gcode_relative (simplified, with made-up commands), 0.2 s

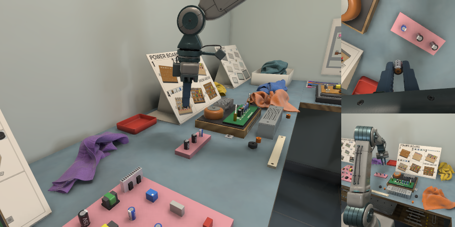R 611 167 933, 10 0 -100, -57 82 -5, 15. Base. Camera 309 660 1105, 56 -76 -35, -81 -58 -4

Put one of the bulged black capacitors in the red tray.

G91 G1 X41.7 Y22.4 Z-9.7 A3.2 B-5.6 C-14.9 S10.0
